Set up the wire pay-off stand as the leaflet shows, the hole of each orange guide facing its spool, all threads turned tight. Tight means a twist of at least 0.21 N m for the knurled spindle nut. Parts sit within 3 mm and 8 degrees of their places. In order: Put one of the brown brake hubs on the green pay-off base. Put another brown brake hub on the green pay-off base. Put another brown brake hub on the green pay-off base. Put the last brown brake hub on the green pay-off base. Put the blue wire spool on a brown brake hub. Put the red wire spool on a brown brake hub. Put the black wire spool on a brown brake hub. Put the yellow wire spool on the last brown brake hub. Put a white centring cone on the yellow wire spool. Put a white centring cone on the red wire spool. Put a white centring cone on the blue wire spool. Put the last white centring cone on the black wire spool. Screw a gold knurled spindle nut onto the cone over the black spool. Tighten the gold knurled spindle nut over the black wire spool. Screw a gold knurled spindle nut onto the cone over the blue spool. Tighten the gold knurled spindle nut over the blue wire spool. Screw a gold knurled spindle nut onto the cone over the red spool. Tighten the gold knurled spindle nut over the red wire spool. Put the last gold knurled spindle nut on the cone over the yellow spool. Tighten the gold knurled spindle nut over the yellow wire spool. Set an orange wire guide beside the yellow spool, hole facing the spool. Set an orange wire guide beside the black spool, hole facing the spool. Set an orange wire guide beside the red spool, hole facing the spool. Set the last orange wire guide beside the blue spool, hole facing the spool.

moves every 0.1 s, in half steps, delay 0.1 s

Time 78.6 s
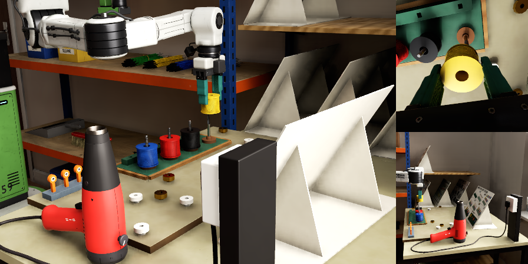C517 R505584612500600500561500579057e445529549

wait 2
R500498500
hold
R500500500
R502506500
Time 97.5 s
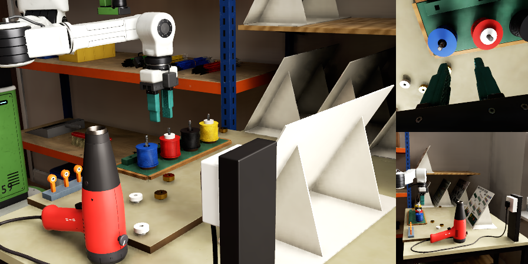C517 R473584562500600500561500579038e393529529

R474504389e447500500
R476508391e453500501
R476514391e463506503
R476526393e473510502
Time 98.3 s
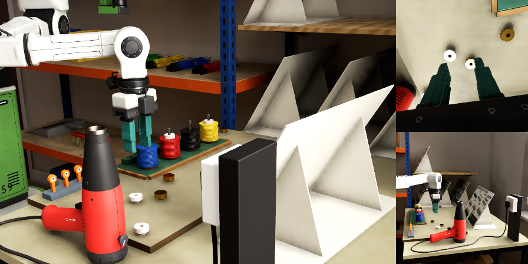C517 R463591518500600501561499579038e377533530

R496560475
R499538492
R500516500
hold
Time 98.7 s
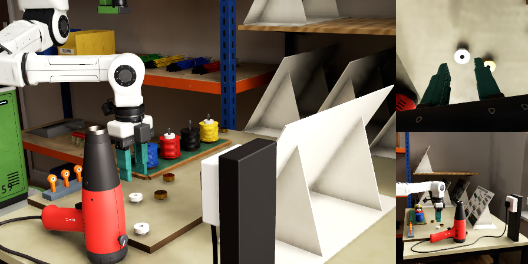C517 R461603511500600501561500579038e377540531

hold
hold
R500512500500500500505e500498500
R500526500
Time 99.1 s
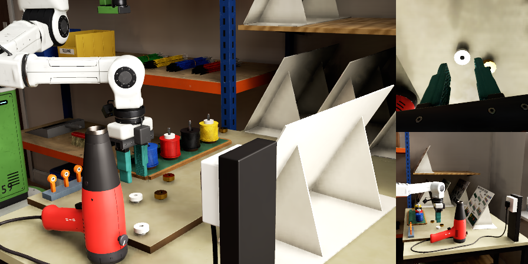C517 R461604511500600500561500579038e377541531

R502540500
R502548502
R500542502
R500530500
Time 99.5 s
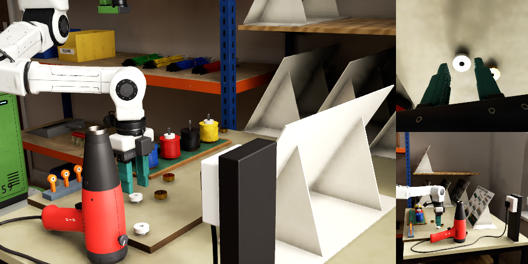C517 R461612511500600500561500579038e378544531

R500516500
hold
hold
hold
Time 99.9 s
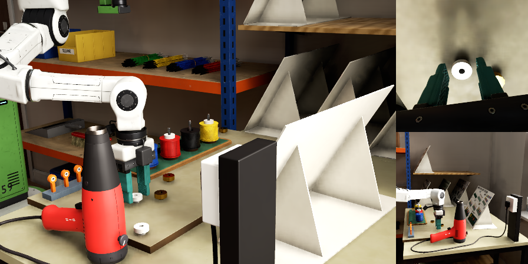C517 R461616511500600500561500579043e378547532

R500500500
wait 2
R500498500500500500460
R500498500500500500460
R500498500500500500460
hold
R500500500500500500464
hold
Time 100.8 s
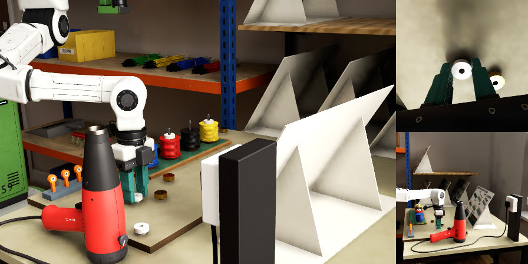C517 R461616511500600500561500579030e378547532

hold
hold
R500488502
R500470502
R499442508e495464493
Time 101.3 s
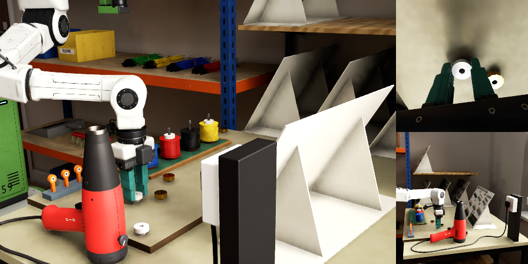C517 R461614511500600500561500579029e378547532

R499418518e489448492
R501406536
R501410559
R502428579
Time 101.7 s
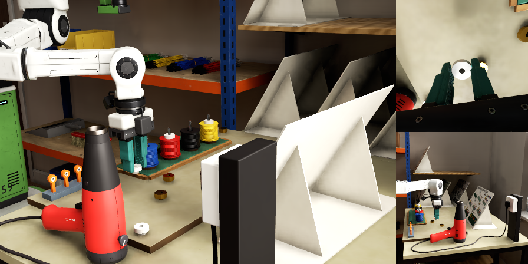C517 R461597517500600500561500579029e376538531

R503450598
R504474608e504488499
R503490614e512492498
R503498614
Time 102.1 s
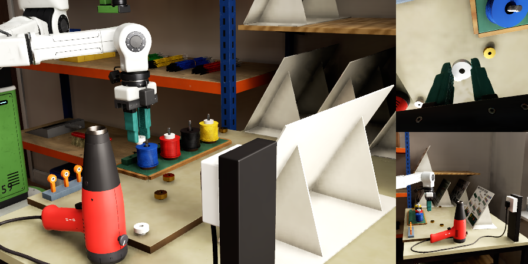C517 R462588537500600499561500579029e376533530

R504502610
R502502591
R502506569
R502506541
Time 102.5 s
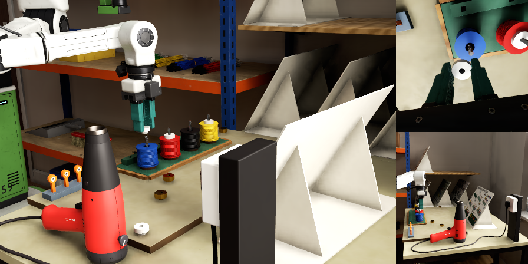C517 R463589558500600500561500579029e381534530

R501504518
hold
hold
hold
R500506500
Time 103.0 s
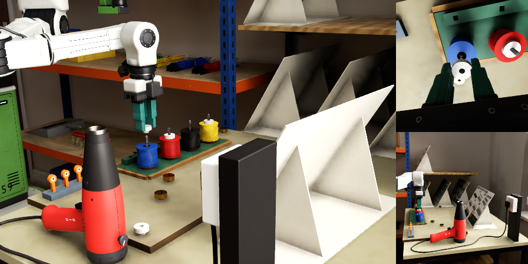C517 R463589562500600500561500579029e383535530

R500514500
R500520500
R500522500
R500532500e498514502
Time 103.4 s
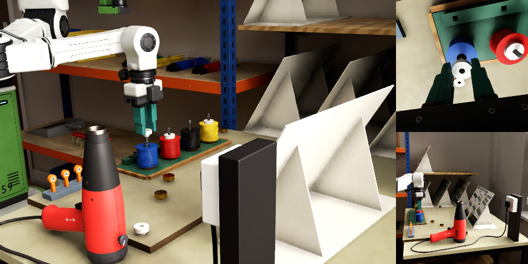C517 R463593562500600500561500579029e383536530

R500540500
R500534500
R500524500
hold
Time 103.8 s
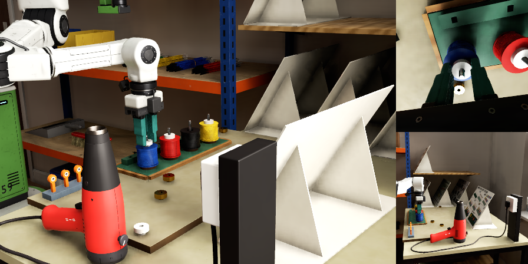C517 R463600562500600500561500579029e383540530

R500504500
hold
hold
R500500500500500500511
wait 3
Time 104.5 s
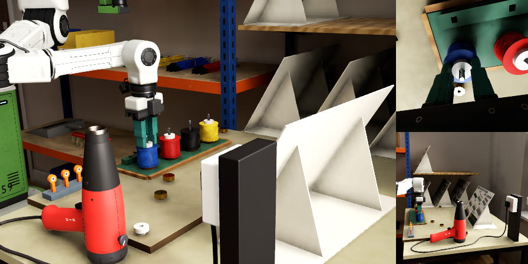C517 R463601562500600500561500579031e383541531

hold
hold
R500488500
R499468496
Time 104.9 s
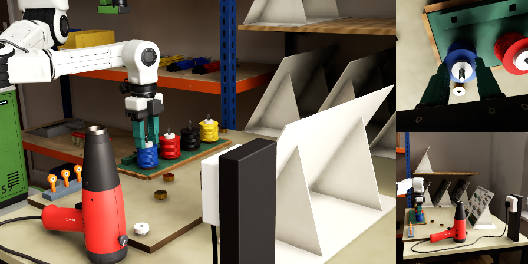C517 R463601562500600500561500579040e383541531

R501446482500506500500
R503428456500516500500
R507432430500530500500
R508454406500544500500e484464498
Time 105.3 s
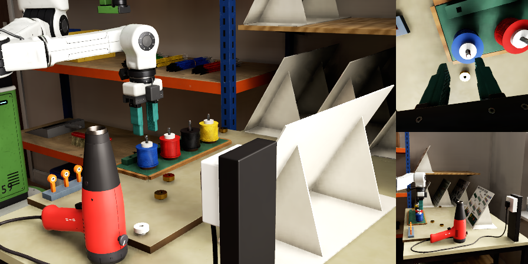C517 R464589555500600500567500574040e382535530

R510476392500552500500
R509490386500554500500
R509496384500552500500
R509502384500552500500
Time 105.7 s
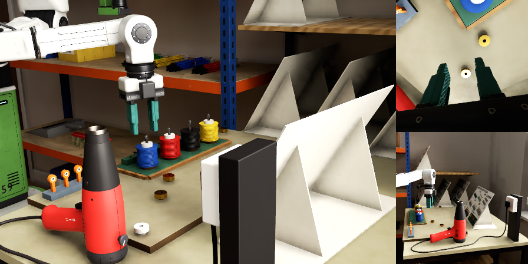C517 R465584533500600501590500544040e379531530

R511502386498554500500e518492499
R511502386498554500500
R511504384498552500500
R509512384498552500500
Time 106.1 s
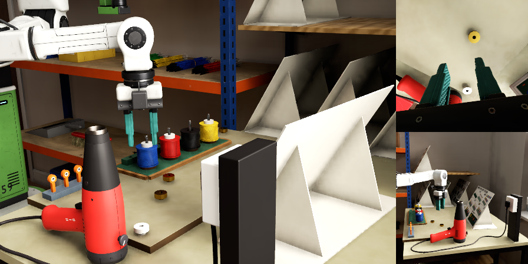C517 R467584508500600501600500507040e383530529

R509520386498554500500
R511532390498554500500e562508503
R511548403498554500500e568516506
R508566418498554500500e567528510
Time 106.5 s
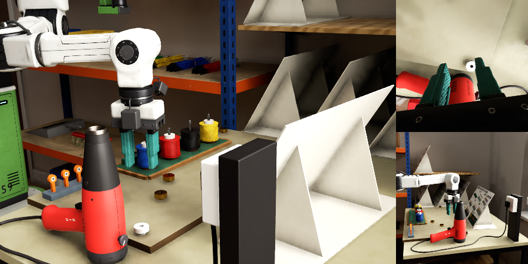C517 R469589485500600501595500468040e394531530

R504574444498548502500e555532512
R503562470498536502500
R503542490498522500500
R502520498498510500500
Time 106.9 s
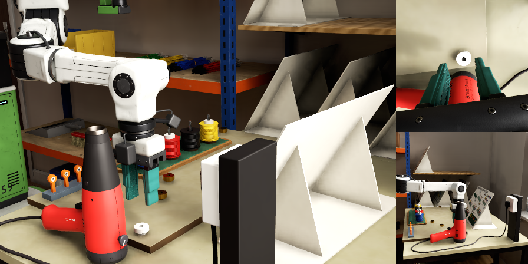C517 R470602475500600501580501440040e405537532

hold
hold
R500512500498500500504
R500526500
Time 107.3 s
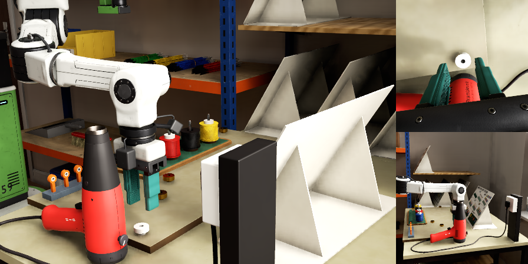C517 R470604475500600500579500438040e406538532

R500542500
R502546500
R502544502
R500530500
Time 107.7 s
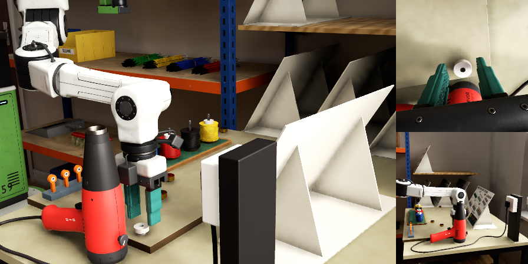C517 R470613475500600500579500438044e407543533

R500516500
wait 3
R500498500500500500460
R500498500500500500460
R500500500500500500460
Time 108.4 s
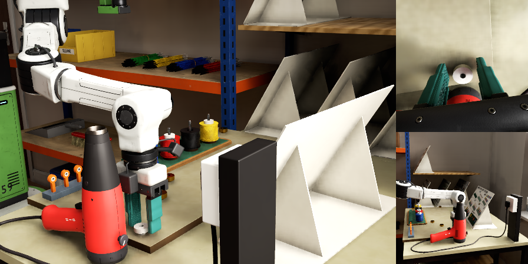C517 R470616475500600500579500438044e408545534

hold
hold
R500498502500500500465
hold
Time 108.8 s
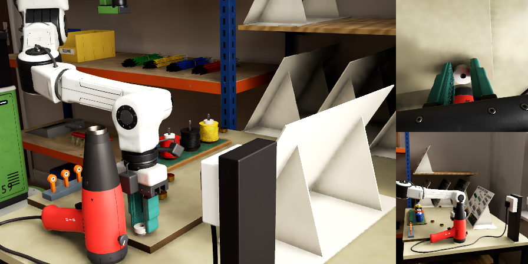C517 R470616475500600500579500438027e408545534

hold
R500488500
R500468502
R500442510500496500500e479468489
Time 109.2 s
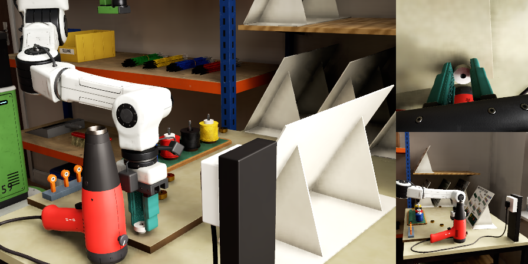C517 R470614475500600500579500438027e408545534

R502420527502488500500e470454485
R505412547502478500500
R510418570502468500500
R513436589500462500500
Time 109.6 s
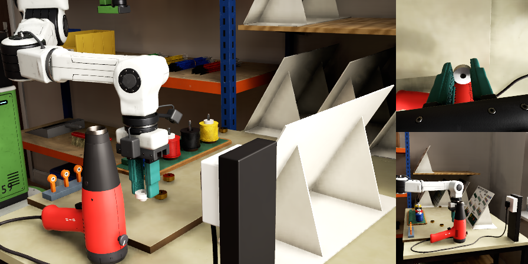C517 R471598482500600500585500448027e401537531

R515450601500460500500e460478494
R514468607502460500500e472486496
R515480612502462500500e482490497
R517490614502462500500
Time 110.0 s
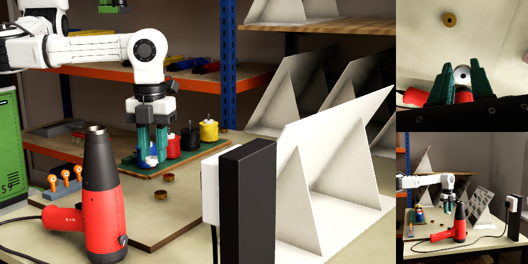C517 R474589503500600499597500474027e393533530

R517496616502460500500
R517500616502460500500
R517500616502460500500e514498500
R517500614502460500500
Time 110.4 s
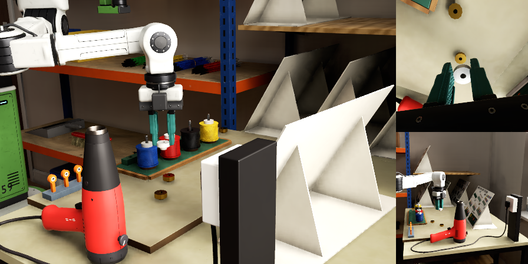C517 R478588527500600499600500502027e391533530

R515500614502460500500
R517500614502462500500
R517500616500462500500
R517500614500460500500e547496507
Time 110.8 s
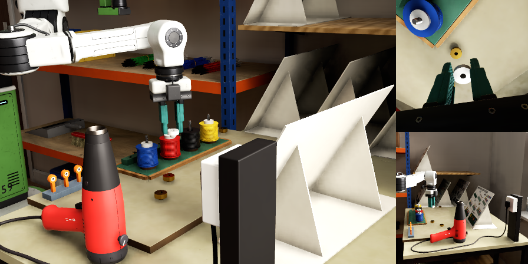C517 R482588551500600500595500530027e397534530

R515500614500460500500
R515500612502462500500
R515502614502462500500
R516500610500462500500
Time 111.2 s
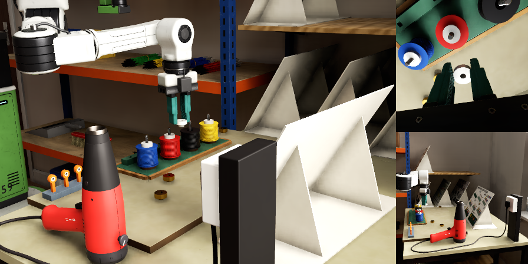C517 R485588574500600500583500556027e408534532

R516500608500462500500e575496526
R513502591500466500500e567494526
R510504566500472500500
R506504539502482500500
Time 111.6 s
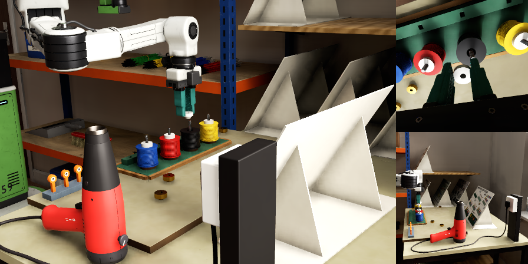C517 R488589595500600499566500575027e423533537

R501502518
hold
hold
hold
R500508500
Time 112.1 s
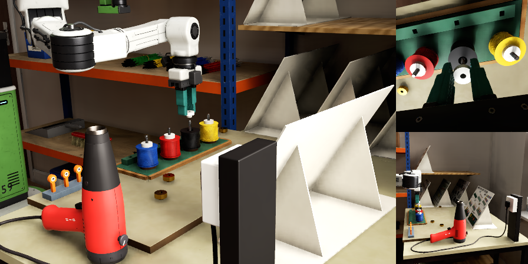C517 R489589599500600500561500579027e427534539

R500516500
R500520500
R500522500
R500532500
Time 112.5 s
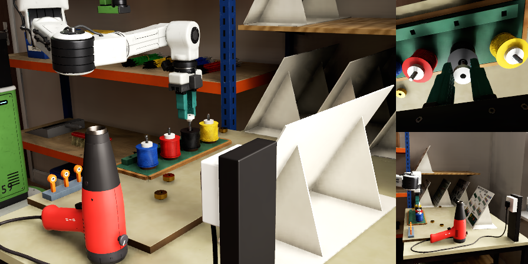C517 R489593599500600500561500579027e427536539

R500540500
R500534500
R500524500
R500512500
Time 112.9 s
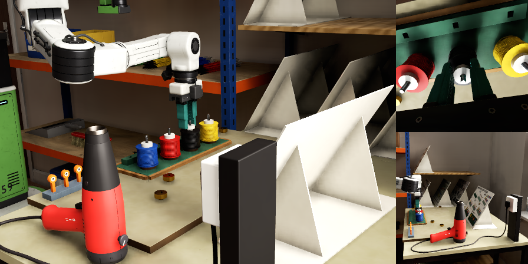C517 R489600599500600500561500579027e426541539

R500504500
hold
hold
R500500500500500500511
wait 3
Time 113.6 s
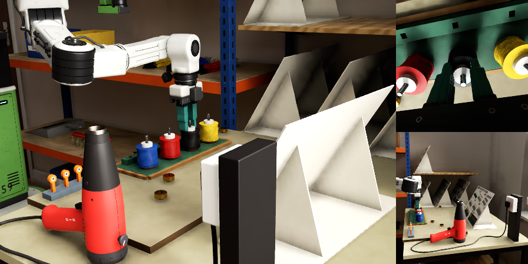C517 R489601599500600500561500579027e426542539

hold
hold
R500488500
R500470500e504476499
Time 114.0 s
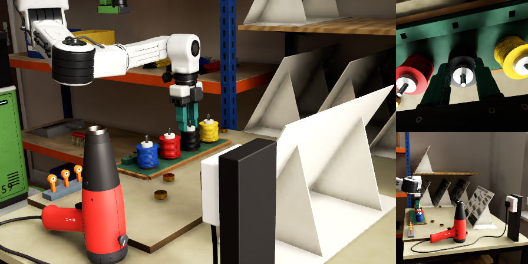C517 R489601599500600500561500579038e426542539

R503454509498494500500e512464500
R513444522498482500500
R525452546500466500500
R540472571500452500500
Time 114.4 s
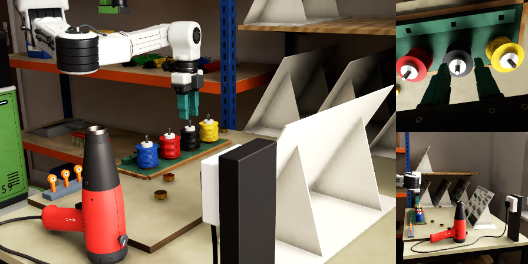C517 R491591602501600499554500584038e429536540

R547490588500444500500
R551496593500440500500e585492564
R553498593500440500500e583488569
R552500595500440500500e578494574
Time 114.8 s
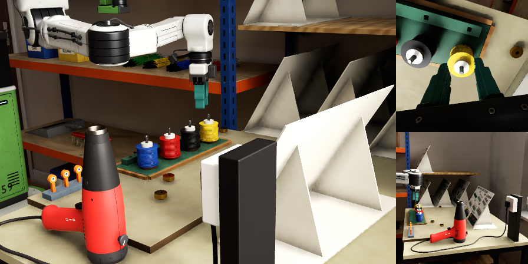C517 R501589620500600500516500599038e445533550

R552506595500442500500e571502578
R551516593500442500500e565506581
R544534582500440500500e553516575
R537554566500440498500e537524560
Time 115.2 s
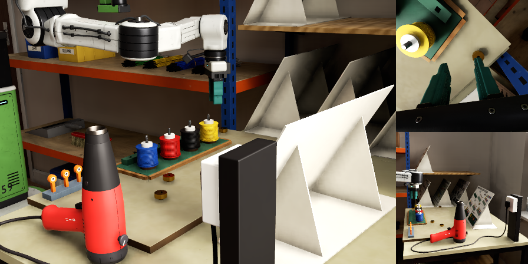C517 R512591639499600500473500596038e461533567

R524562542500448498500e522530542
R511554522502460498500e509522520
R503536507502474498500e501520506
Re498512500
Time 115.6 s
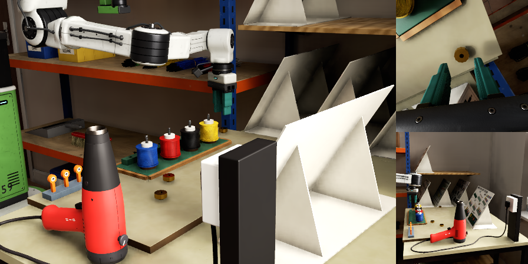C517 R516603647500600500442500581038e467538577

R500502500
R500500498500500500500
hold
hold
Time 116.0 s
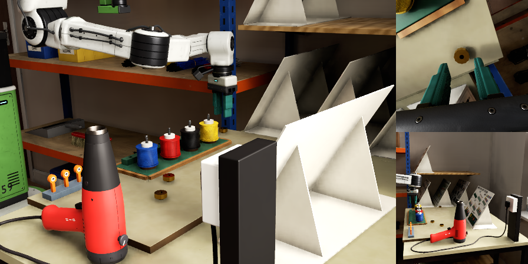C517 R517604647500600500439500580038e467539577

R500514500500500500506
R500530500
R498548500
R500554500e497524504
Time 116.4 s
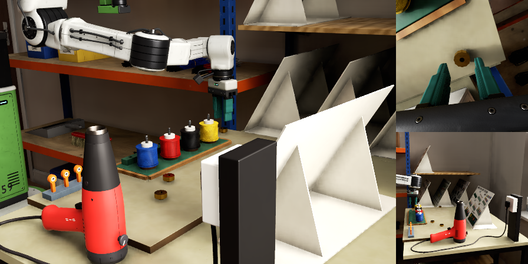C517 R517608647500600500439500580043e467541577

R500548500
R500534500
R498518500
R500506500
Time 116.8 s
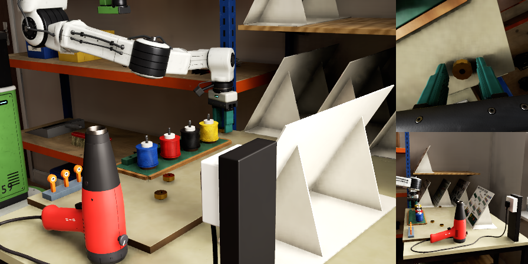C517 R516617647500600500439500580044e466546578

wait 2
R500498500500500500460
R500498500500500500460
R500500500500500500460
R500500500500500500460
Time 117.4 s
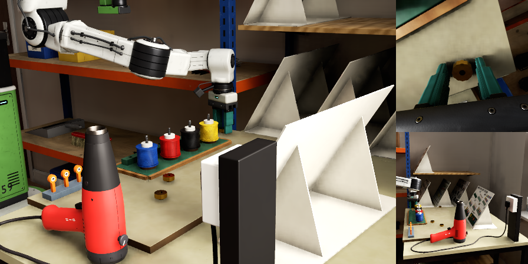C517 R517617647500600500439500580037e466546578

R500500500500500500467
hold
R500496500
R500488500
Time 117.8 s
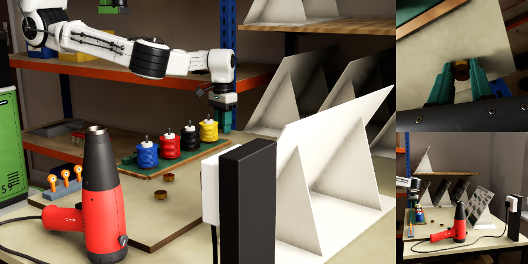C517 R517618647500600500439500580026e466546578

R498476498500498500500
R497460495500482500500
R495446493500460500500
R494434489500434500500e500448484
